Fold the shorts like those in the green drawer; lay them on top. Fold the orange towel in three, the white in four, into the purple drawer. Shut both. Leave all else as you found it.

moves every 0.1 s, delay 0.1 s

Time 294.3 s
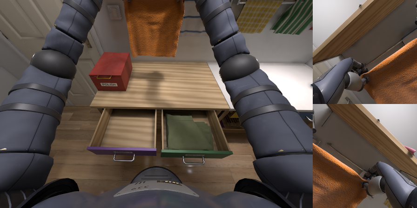C552 R524519416503579562503438579001t514542622i517559625m504558625r488552619l473554609e561547321 L468519419503579562497562421000t517456622i526442626m505443625r488451619l472447609e426544320 E500552

hold
hold
hold
hold
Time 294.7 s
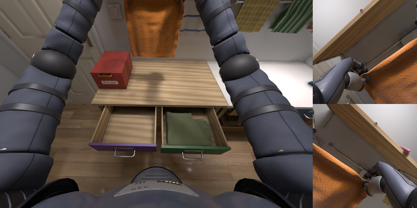C552 R524519416503579562503438579001t514542622i517559625m504558625r488552619l473554609e561547318 L468519419503579562497562421000t517456622i526442626m505443625r488451619l472447609e426544318 E500552

hold
hold
hold
hold
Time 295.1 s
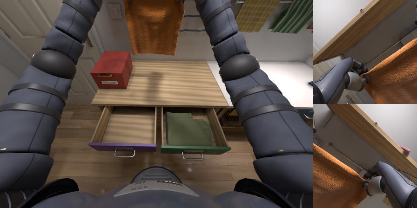C552 R524519416503579562503438579001t514542622i517559625m504558625r488552619l473554609e561547318 L468519419503579562497562421000t517456622i526442626m505443625r488451619l472447609e426544318 E500552

hold
hold
hold
hold
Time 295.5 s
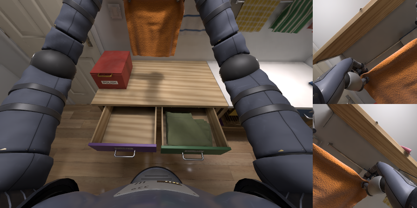C552 R524519416503579562503438579001t514542622i517559625m504558625r488552619l473554609e561547318 L468520419503579562497562421000t517456622i526442626m505443625r488451619l472447609e426544317 E500552

hold
hold
hold
hold
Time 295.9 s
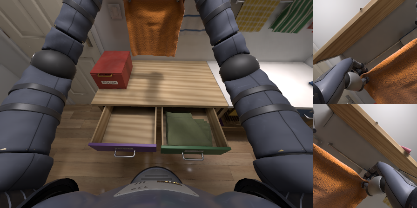C552 R524519416503579561503438579001t514542622i517559625m504558625r488552619l473554609e561547318 L468520419503579562497562421000t517456622i526442626m505443625r488451619l472447609e426544317 E500552

hold
hold
hold
hold
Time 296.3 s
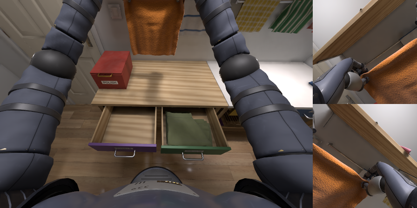C552 R524519416503579562503438579001t514542622i517559625m504558625r488552619l473554609e561547318 L468519419503579562497562421000t517456622i526442626m505443625r488451619l472447609e426544317 E500552

hold
hold
hold
hold
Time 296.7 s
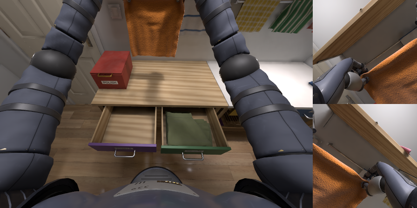C552 R524519416503579562503438579001t514542622i517559625m504558625r488552619l473554609e561547318 L468519419503579562497562421000t517456622i526442626m505443625r488451619l472447609e426544317 E500552

hold
hold
hold
hold
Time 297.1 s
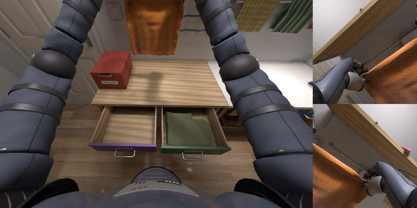C552 R524519416503579562503438579001t514542622i517559625m504558625r488552619l473554609e561547318 L468520419503579562497562421000t517456622i526442626m505443625r488451619l472447609e426544317 E500552

hold
hold
hold
hold
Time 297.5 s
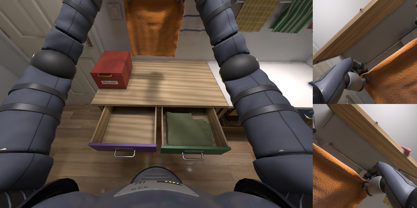C552 R524519416503579562503438579001t514542622i517559625m504558625r488552619l473554609e561547318 L468519419503579562497562421000t517456622i526442626m505443625r488451619l472447609e426544317 E500552

hold
hold
hold
hold
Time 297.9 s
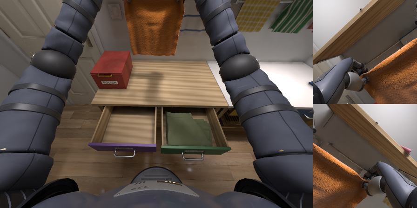C552 R524519416503579562503438579001t514542622i517559625m504558625r488552619l473554609e561547318 L468519419503579562497562421000t517456622i526442626m505443625r488451619l472447609e426544317 E500552

hold
hold
hold
hold
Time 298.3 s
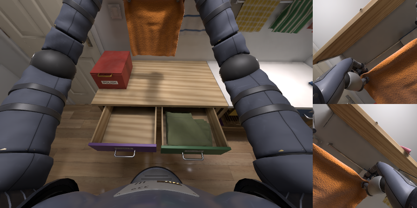C552 R524519416503579562503438579001t514542622i517559625m504558625r488552619l473554609e561547318 L468519419503579562497562421000t517456622i526442626m505443625r488451619l472447609e426544317 E500552

hold
hold
hold
hold
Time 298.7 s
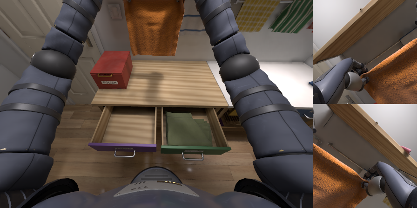C552 R524519416503579562503438579001t514542622i517559625m504558625r488552619l473554609e561547318 L468519419503579562497562421000t517456622i526442626m505443625r488451619l472447609e426544317 E500552

hold
hold
hold
hold
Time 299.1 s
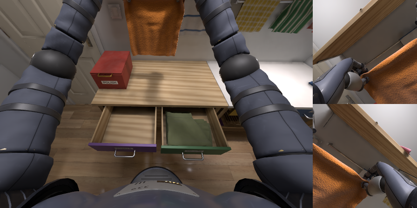C552 R524519416503579562503438579001t514542622i517559625m504558625r488552619l473554609e561547318 L468519419503579562497562421000t517456622i526442626m505443625r488451619l472447609e426544317 E500552

hold
hold
hold
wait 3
R496503493 L496503493
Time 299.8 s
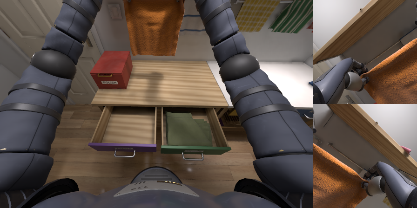C552 R524519416503579562503438579001t514542622i517559625m504558625r488552619l473554609e561547318 L468519419503579562497562421000t517456622i526442626m505443625r488451619l472447609e426544317 E500552

R493508487 L492507486499500500500
R490510484499500500500 L489510483
R490509484 L489510483
R489510483499500500500 L489511483499500500500
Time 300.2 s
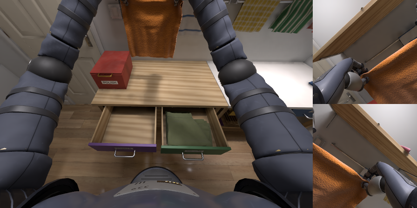C552 R521523411503579561503439579001t514542622i517559625m504558625r488552619l473554609e561551318 L465523413503579561497561421000t517456622i526442626m505443625r488451619l472447609e421548317 E500552

R489512482 L488511482
R487513481498500500500t505530484 L486513480498501500500
R484514480 L484514479
R481515479 L481515479
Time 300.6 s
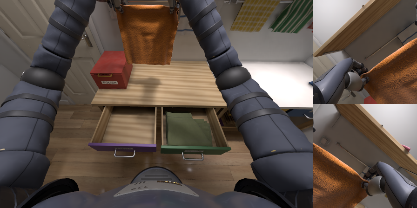C552 R516527404503580560503440580001t514542623i517559625m504558625r488552619l473554609e562557318 L460527406503580560496560420000t517456622i526442626m505443625r488451619l472447609e412554314 E500552

R481517478499500500500 L481516478499500500500
R481517478498500500500 L481517478498500501500
R481517477 L481517477498500501500
R481518477498500500500 L481518477498500500500e474510482
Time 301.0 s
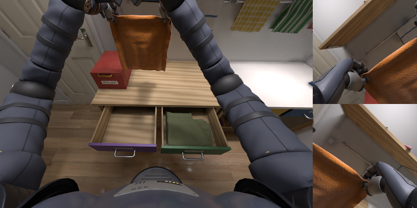C552 R507535394503581559503441581001t514542623i517559625m504558625r488552619l473554609e560563317 L451535396503581559496559419000t517456622i526442626m505443625r488451619l472447609e402561308 E500552

R481518477e495512498 L481518477
R482519477498500500500e495510498 L481519478498500500500
R483520477 L482520477
R483521478498501500500 L483521477498500500500
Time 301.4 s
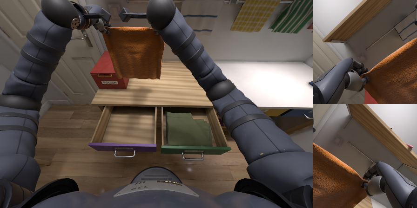C552 R499543384503582557503443582001t514542623i517559625m504558625r488552619l473554609e557568316 L443544386503582557496557418000t517456622i526442625m505443625r488451619l472447609e391566300 E500552

R483521478 L483521477498500500500
R483521477498500500500 L483521478498500500500
R484521477 L483522478
R484522477498500500500 L484522477498500500500
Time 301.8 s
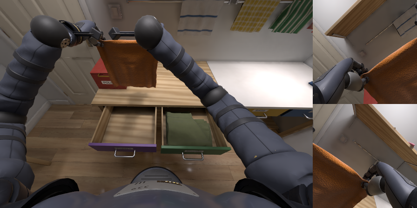C552 R492553375503583555503445583001t514542623i517559625m504558625r488552619l473554609e553574315 L436553377503583555496556417000t517456622i526442625m505443625r488451619l472447609e382571289 E500552

R485523478498500500500 L485522477
R485523479 L485523479498500500500
R487524480498500500500e494513495 L486524480498500500500
R489526482e499510496 L489526482498500501500
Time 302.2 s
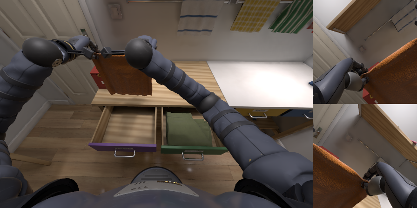C552 R485563365502584554503446584001t514542623i517559625m504558625r488552619l473554609e550581313 L429563368503584554496554416000t517456622i526443625m505443625r488451619l472447609e373573276 E500552

R491527484498500500500e503506498 L491527484
R493529485e505506498 L493528485498500500500
R494530486498500500500 L494530486
R496531488498500500500 L495531488498500500500
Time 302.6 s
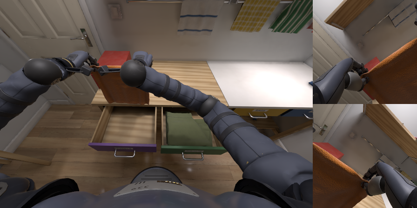C552 R481575358503585552503448585001t514542623i517558625m504558625r488552619l473554609e550584311 L425574361502586552496552414000t517456622i526443625m505443625r488451619l472447609e367572264 E500552

R496530490498500500500 L495531490
R497531493498500500500 L497531492498500500500
R498531495 L498532494
R500532496499500500500e507514492 L499532496498500500500
